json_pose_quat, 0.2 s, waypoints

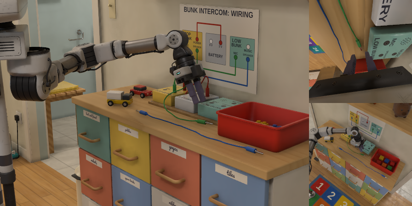R 800 69 85, 26 -35 -90, 79 61 -1, 28. Camera 355 -1615 548, 16 95 -26, 98 -17 -2
{"arm": {"position": [0.800, 0.069, 0.085], "rotation": [0.199, 0.429, 0.875, -0.102], "gripper": 0.028}}

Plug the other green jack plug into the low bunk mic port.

{"arm": {"position": [0.805, 0.060, 0.051], "rotation": [0.233, 0.395, 0.882, -0.109]}}
